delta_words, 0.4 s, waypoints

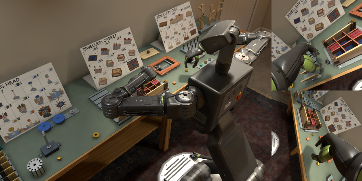R 353 997 1352, -2 100 1, -100 -2 -3, 18, tips 15 24 124, 16 70 126, 6 43 74, -10 40 66, -22 39 59. L 4 992 1110, 1 100 2, 67 0 -74, 32, tips 15 -23 124, 23 -70 125, 6 -70 125, -10 -40 66, -22 -39 59. Base. Camera 1125, -1 67 75, 100 1 0

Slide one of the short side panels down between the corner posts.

R right 0 close 1t500501500i500500500m500501500r500500500l500500500 L left 101 down 11 near 78 tipnear 1 ccw 3 close 1t500500500i500500500m500500500r500500500l500500500 B500500500
